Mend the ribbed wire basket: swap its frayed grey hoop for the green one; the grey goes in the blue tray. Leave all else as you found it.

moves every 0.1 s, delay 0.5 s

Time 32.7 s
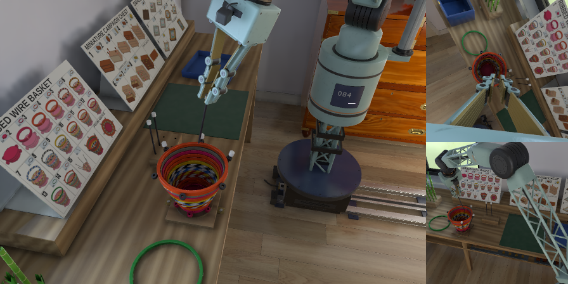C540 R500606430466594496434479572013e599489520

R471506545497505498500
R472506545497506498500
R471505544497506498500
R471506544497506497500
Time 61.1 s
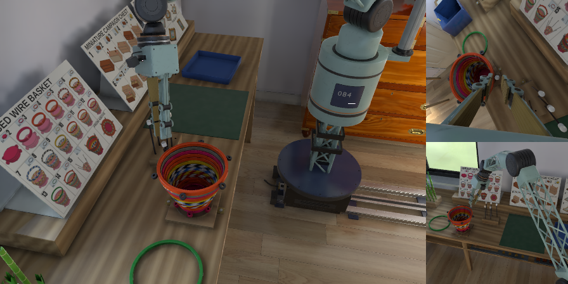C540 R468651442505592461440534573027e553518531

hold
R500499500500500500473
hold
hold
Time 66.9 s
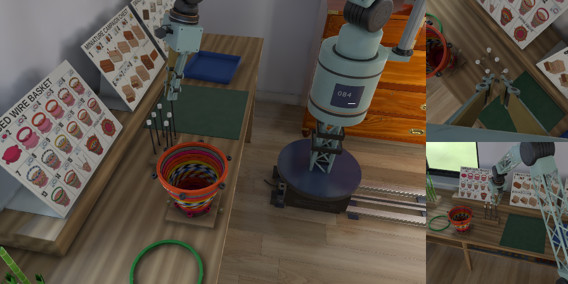C540 R470647490478597487451500587013e570494547

hold
hold
hold
R500500500
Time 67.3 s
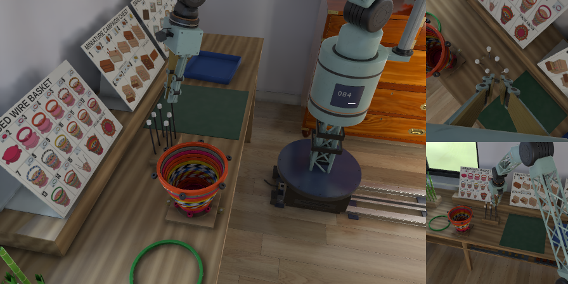C540 R470650491478597487451500587013e569495546

R500502500
R500508500
R500515500
R500518500
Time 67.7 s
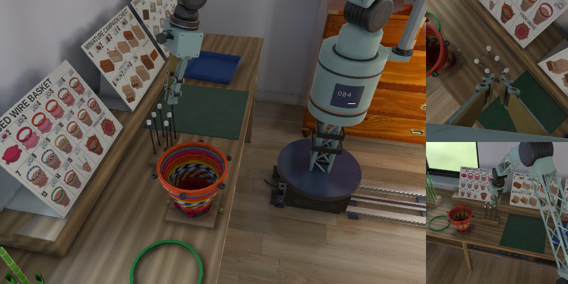C540 R470651490478597487451500587013e569495546

R500516500500500500513
R500510500
hold
hold
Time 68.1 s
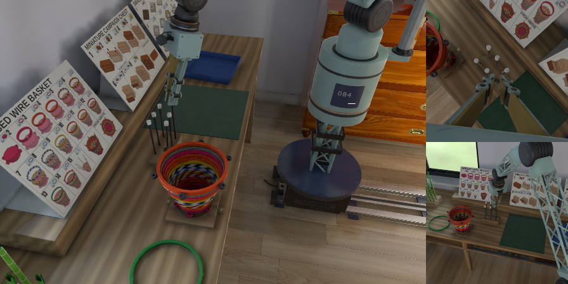C540 R470655490478597488451500587013e567497545

hold
hold
hold
hold
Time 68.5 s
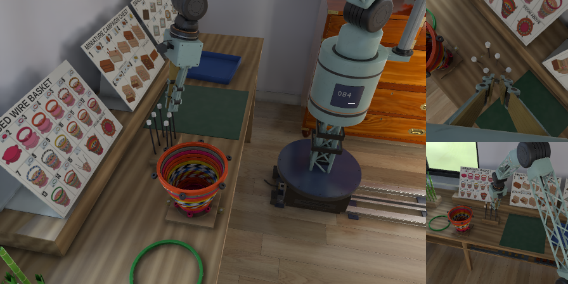C540 R470659490479597488451500587025e565499544

R503488502
R506475501
R510467491501501499500
R511472477502503496500
R512483461503504494500
R511491451504505493500
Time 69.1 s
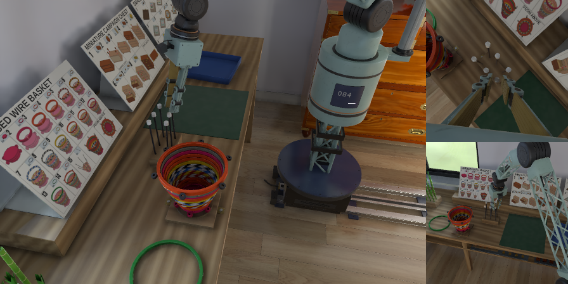C540 R470658491479597488451500587027e566498545

R510498445504505492500
R510498445503505492500
R511497446502505493500
R511498446502505493500
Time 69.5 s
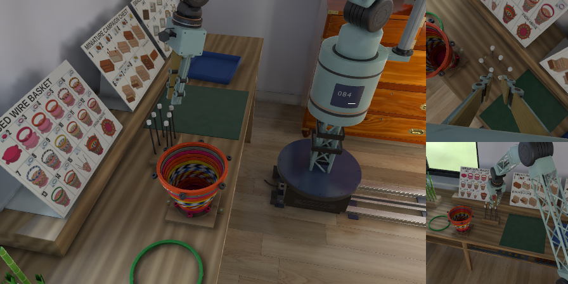C540 R474646485481598489454501589027e572494542

R510504449502505493500
R508510456502504494500
R505517473
R502519489499501499500
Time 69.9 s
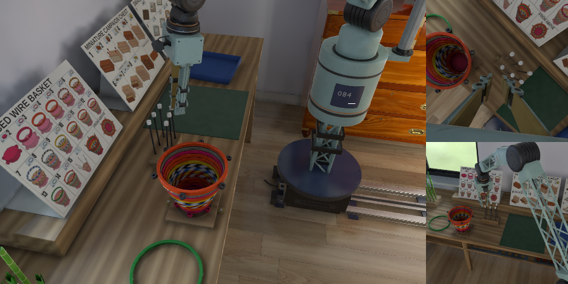C540 R479643463491599496461500592027e569505527

R501513500
R500506500
R500501500
hold
